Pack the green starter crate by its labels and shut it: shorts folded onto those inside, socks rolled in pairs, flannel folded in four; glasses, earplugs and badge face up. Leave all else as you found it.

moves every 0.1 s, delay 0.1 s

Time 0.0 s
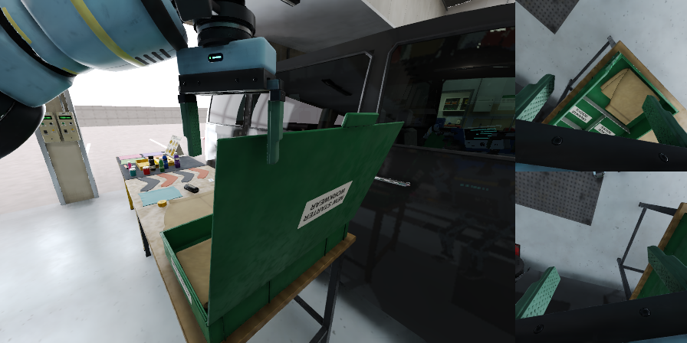C517 R558511268500600500407500536110e607494222 L491514312500600500406501535110e426497297 E521518

hold
E509504
E532513
E564526
E597540
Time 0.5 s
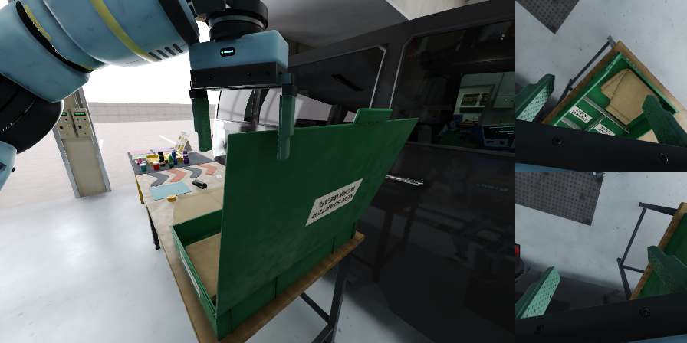C519 R561511264500600500409500542110e606493214 L497514313500600500409501542110e431496303 E525519

E622551
E636557
E638557
E624551
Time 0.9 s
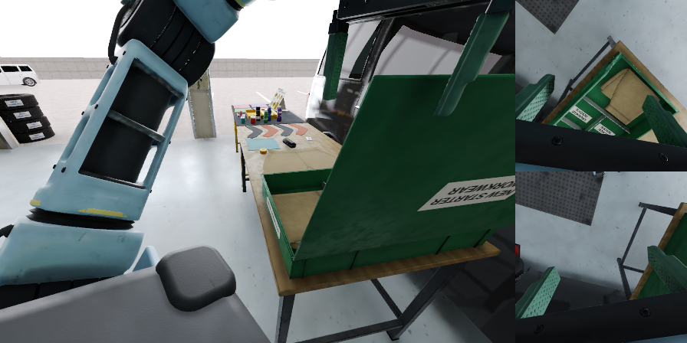C532 R571505230500600500443500582110e586488164 L541508304500600500443501582110e479491328 E555532

E599540
E564526
hold
hold
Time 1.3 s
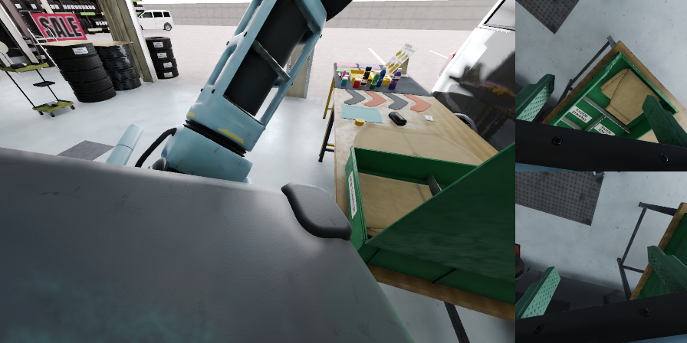C541 R566502203500600500481500598110e553485137 L569505283500600499480501598110e522487330 E579541

hold
hold
hold
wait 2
B495502500
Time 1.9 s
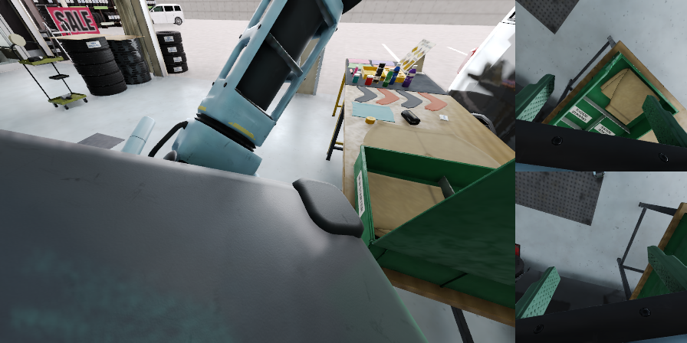C542 R566501201500600500483500599110e551484136 L570504282500600499483501599110e524487330 E580542

B483507500
B468513500
B457518500
B452520500
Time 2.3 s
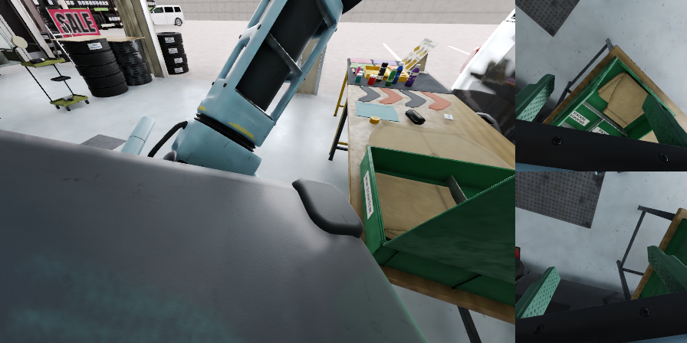C542 R566502201500600500483500599110e552484135 L570505282499600500483500598110e525487330 E580542

B453520500
B460517500
B472512500
B487505500
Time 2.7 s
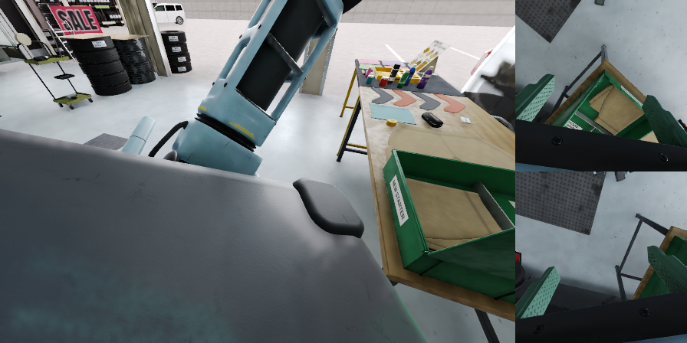C542 R566501201501600500483500599110e554484135 L570504282500600499483501599110e527487329 E580542

B498502498
B500504495
B497509491
B493513487
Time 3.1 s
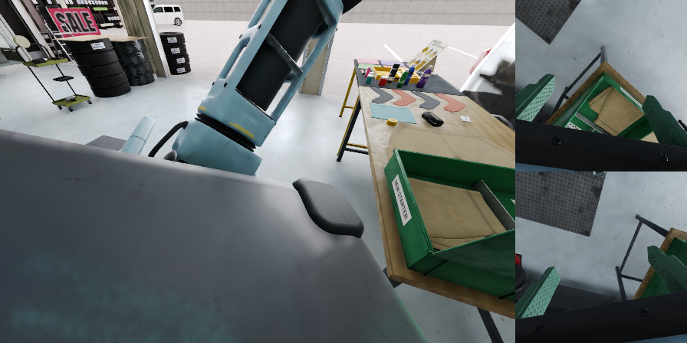C542 R566502201500600500483500599110e550484136 L570505282500600500483500599110e523487330 E580542

B491518483
B489522480
B488524477
B487527473
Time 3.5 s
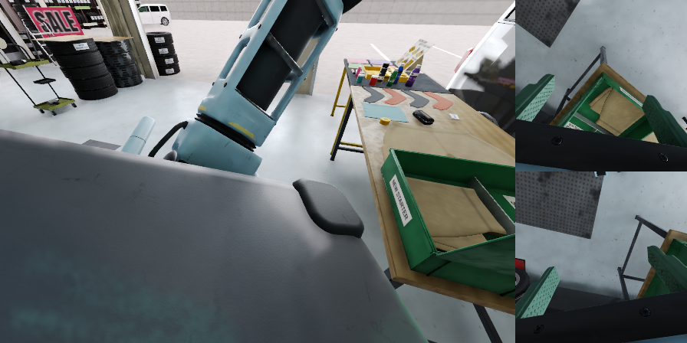C542 R566501201500600500483500599110e553484135 L570504282500600500483500599110e524487329 E580542

B486530471
B485533469
B484535466
B483536465
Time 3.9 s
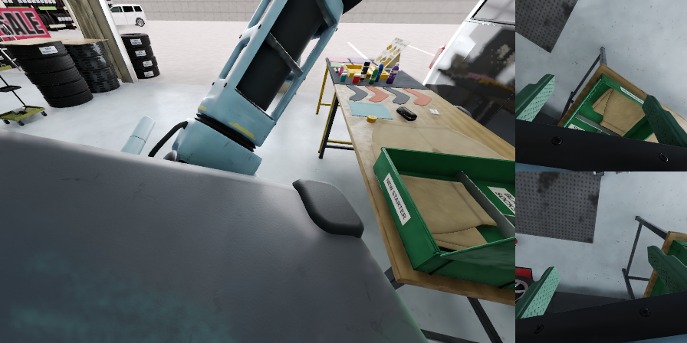C542 R566501201500600500483500599110e554484135 L570504282500600500483500599110e524487329 E580542

B483538464
B483538463
B483538463
B483538464
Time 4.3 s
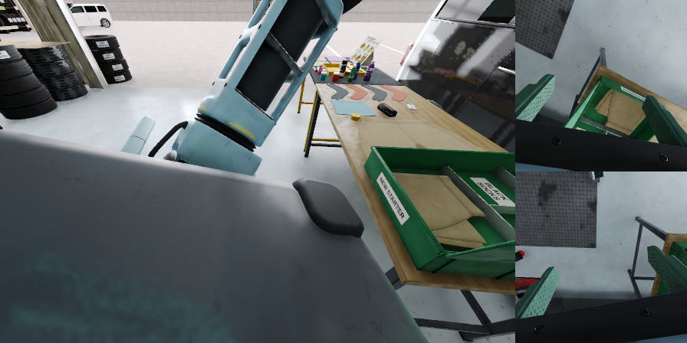C542 R566501201500600500483500599110e554484135 L570504282500600500483500599110e524487329 E580542

B483537465
B484536466
B484535466
B485532468
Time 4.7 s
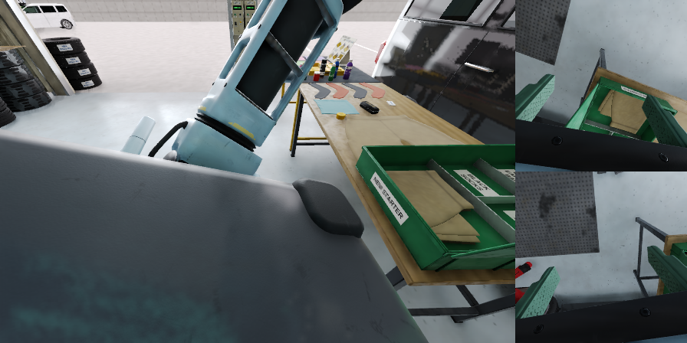C542 R566501201500600500483500599110e553484135 L570504282500600500483500599110e524487329 E580542

B486529471
B488527474
B489524477
B490520481
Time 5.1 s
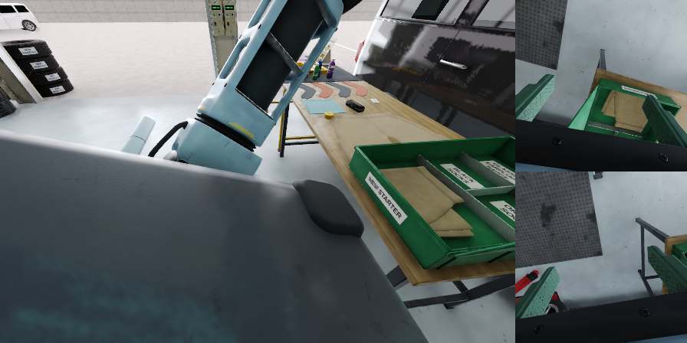C542 R566501201500600500483500599110e553484135 L570504282500600499483501599110e524487329 E580542

B492516485
B494512488
B496508492
B498504496
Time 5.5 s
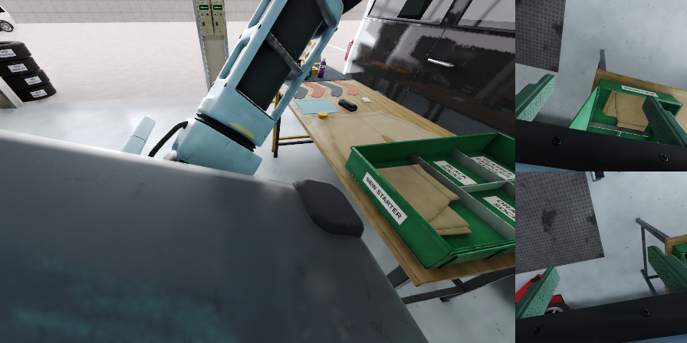C542 R566501201501600500483500599110e552484135 L570504282500600499483501599110e524487330 E580542

hold
hold
hold
hold
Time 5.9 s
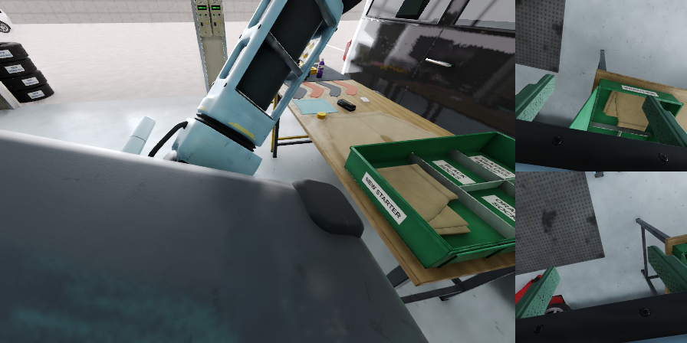C542 R566501201500600500483500599110e551484136 L570504282500600499483501599110e524487330 E580542

hold
hold
hold
B500502500
B500504500
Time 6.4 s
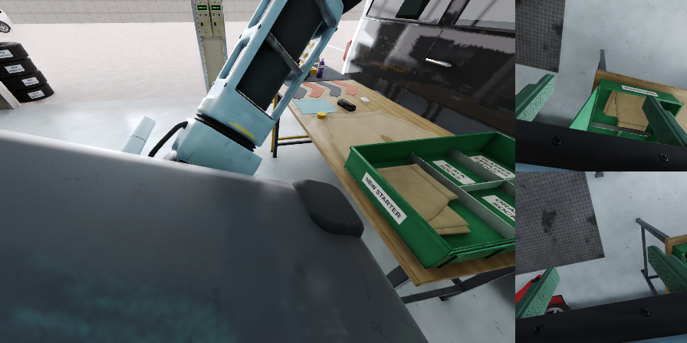C542 R566501201500600500483500599110e551484136 L570504282500600499483501599110e524487330 E580542

B500506500
B500508500
B500509500
B500510500
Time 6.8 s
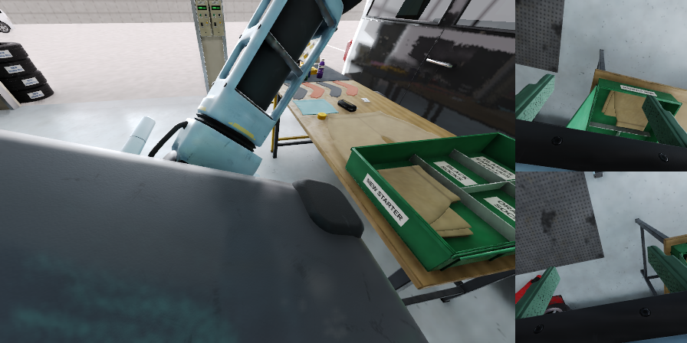C542 R566501201500600500483500599110e551484136 L570504282500600500483500599110e524487330 E580542

B500512500
B500514500
B500515500
B500516500
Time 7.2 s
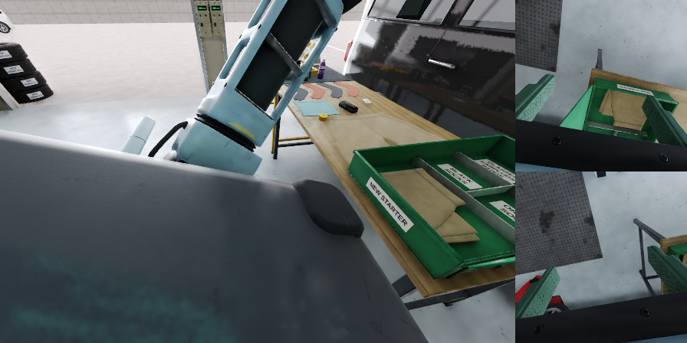C542 R566501201500600500483500599110e551484136 L570504282500600500483500599110e524487330 E580542

B500518500
B500520500
B500521500
B500522500
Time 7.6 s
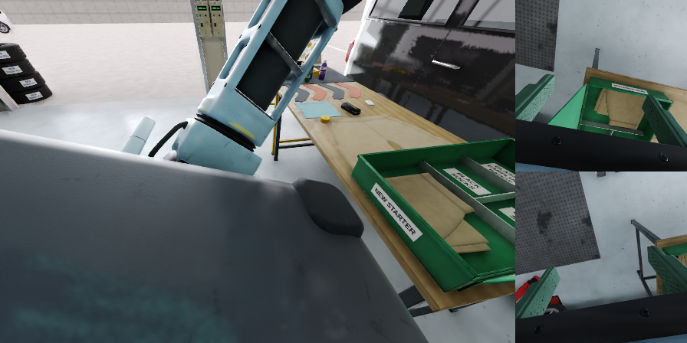C542 R566502201500600500483500599110e551484136 L570504282500600500483500599110e524487330 E580542

B500523500
B500524500
B500526500
B500528500
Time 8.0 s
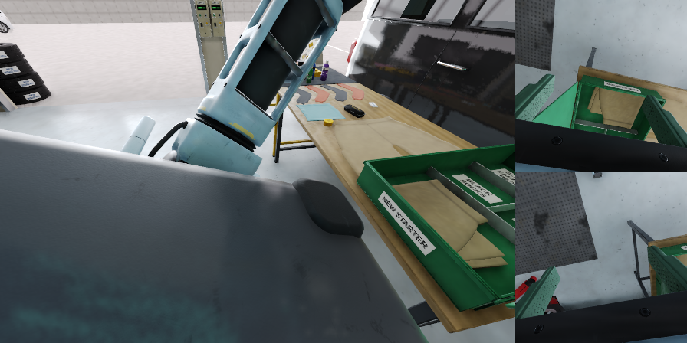C542 R566501201500600500483500599110e551484136 L570504282500600500483500599110e524487330 E580542

B500529499
B500529499
B500530500
B500532500
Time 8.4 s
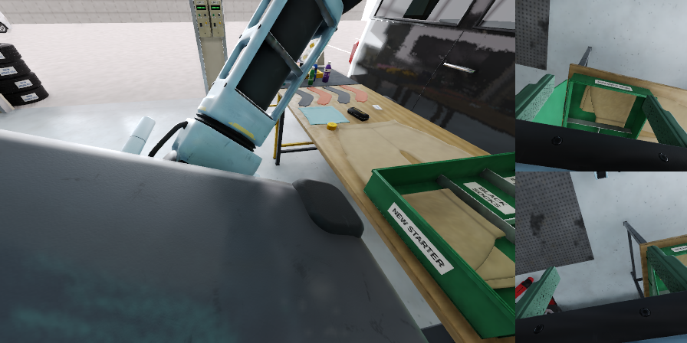C542 R566501201500600500483500599110e551484135 L570504282500600499483501599110e524487330 E580542

B500533500
B500533500
B500534500
B500536500
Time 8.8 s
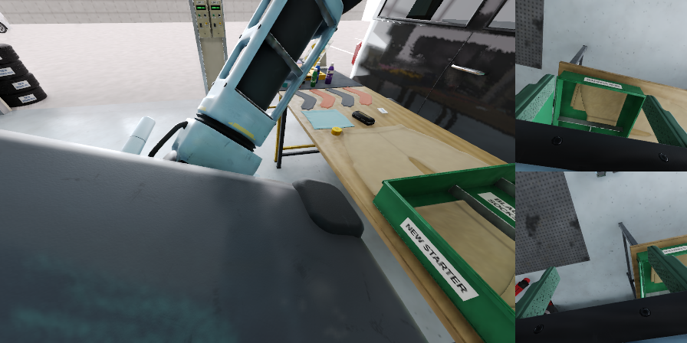C542 R566501201500600500483500599110e551484135 L570504282500600499483501599110e524487330 E580542

B500536500
B500537500
B500538500
B500538500
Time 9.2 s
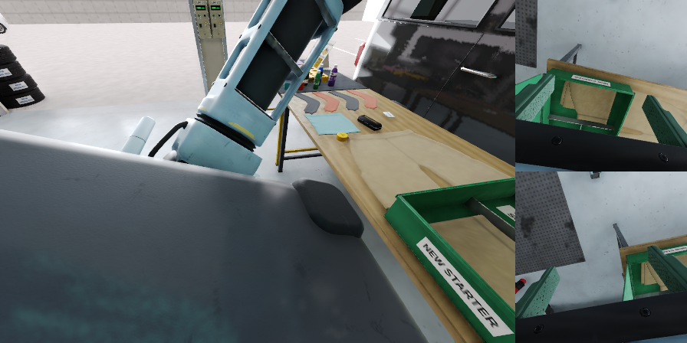C542 R566501201500600500483500599110e551484136 L570504282500600499483501599110e524487330 E580542

B500538500
B500539500
B500540500
B500540499
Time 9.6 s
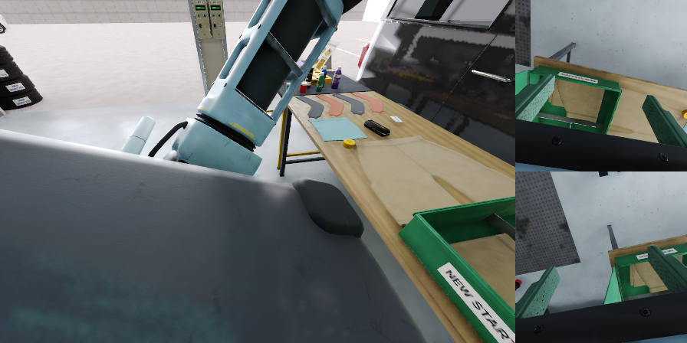C542 R566501201500600500483500599110e551484136 L570504282500600499483501599110e524487330 E580542

B500540499
B500540500
B500541500
B500540500
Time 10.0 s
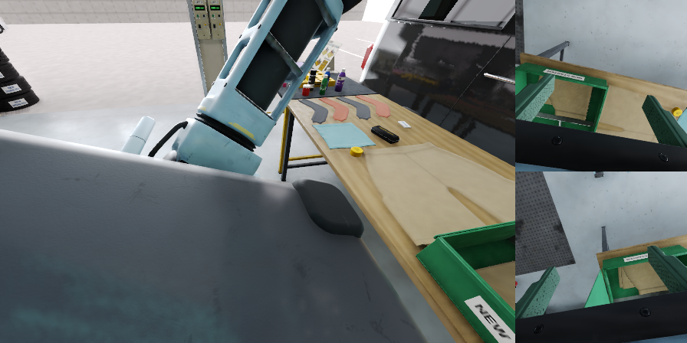C542 R566501201500600500483500599110e551484136 L570504282500600499483501599110e524487330 E580542

B500541500
B500540500
B500540500
B500540500
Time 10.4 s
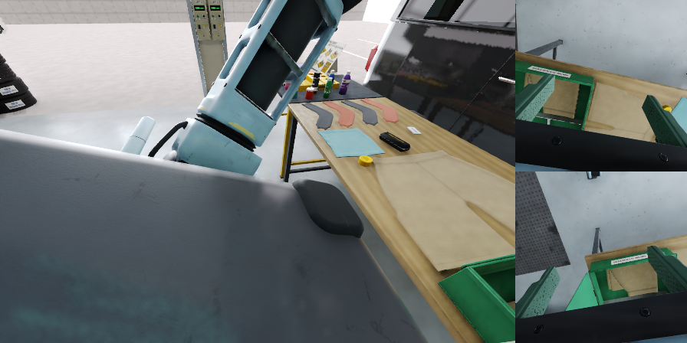C542 R566501201500600500483500599110e551484136 L570504282500600499483501599110e524487330 E580542

B500540500
B500540500
B500540500
B500540500
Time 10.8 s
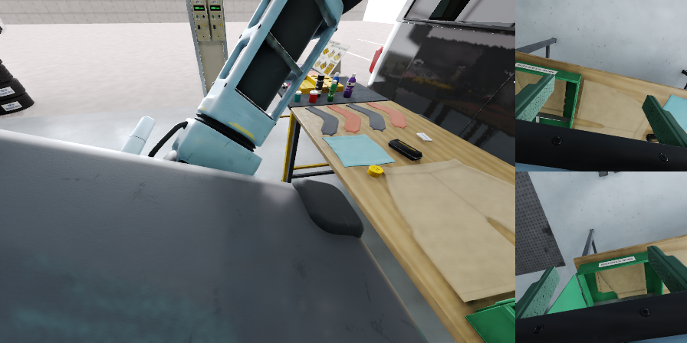C542 R566501201500600500483500599110e551484135 L570504282500600499483501599110e524487330 E580542

B500538500
B500538499
B500537499
B500537500
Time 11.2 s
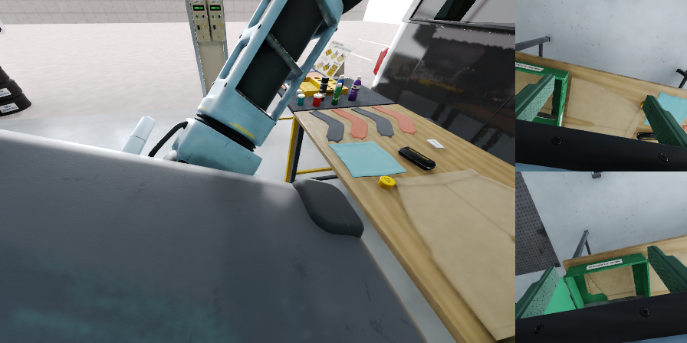C542 R566501201500600500483500599110e551484136 L570504282500600499483501599110e524487330 E580542

B500536500
B500536500
B500534500
B500533500
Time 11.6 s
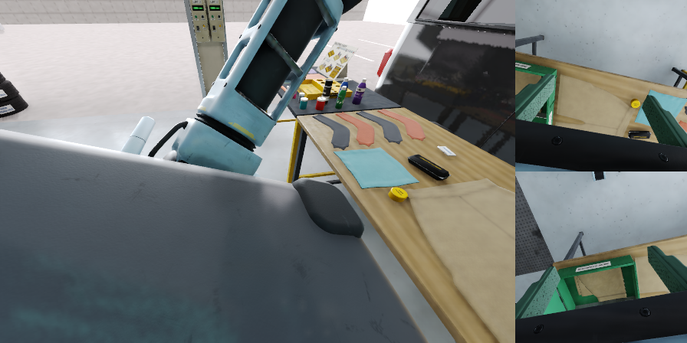C542 R566501201500600500483500599110e551484136 L570504282500600499483501599110e524487330 E580542

B500533500
B500532500
B500531500
B500530500
